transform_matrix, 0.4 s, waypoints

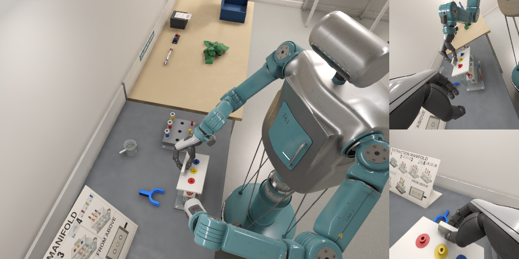R 510 -42 173, 13 48 -87, 89 -44 -11, 7, tips 15 34 124, 24 56 125, 7 56 125. L 534 185 211, 0 0 -100, -15 99 0, 28, tips 15 -25 125, 21 -68 125, 4 -69 125. Base. Camera 670 478 1066, -22 -59 -77, -96 27 6
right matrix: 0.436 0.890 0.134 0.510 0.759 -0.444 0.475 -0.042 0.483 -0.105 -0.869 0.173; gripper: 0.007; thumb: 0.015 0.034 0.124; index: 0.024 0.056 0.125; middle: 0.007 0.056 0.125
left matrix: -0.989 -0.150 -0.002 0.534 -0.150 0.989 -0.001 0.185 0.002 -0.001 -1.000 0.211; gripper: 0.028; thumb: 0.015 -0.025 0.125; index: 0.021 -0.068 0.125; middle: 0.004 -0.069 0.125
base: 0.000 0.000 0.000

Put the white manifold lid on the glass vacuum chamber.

right matrix: 0.419 0.897 0.142 0.510 0.780 -0.436 0.450 -0.042 0.465 -0.078 -0.882 0.170; gripper: 0.000; thumb: 0.017 0.052 0.118; index: 0.023 0.050 0.123; middle: 0.005 0.047 0.121
left thumb: 0.015 -0.025 0.124; middle: 0.004 -0.069 0.126
